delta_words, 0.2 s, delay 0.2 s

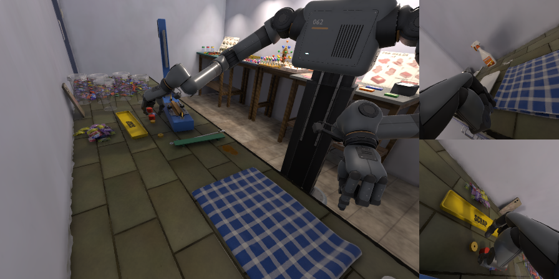R -248 338 819, -17 94 29, -98 -12 -17, 23, tips 18 17 124, 26 71 125, 6 43 74, -13 40 66. L 318 324 293, -10 94 -32, 31 34 89, 0, tips 24 -44 81, 24 -47 124, 6 -44 75, -13 -41 67. Base. Camera 395, 2 50 87, 100 -4 0

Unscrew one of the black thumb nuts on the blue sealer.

R right 44 up 45 away 29 tipnear 7 ccw 1 close 11t499509499i499495499m500500500r500500500 L right 0t500500500i500501500m500500501r500500500 B500500500
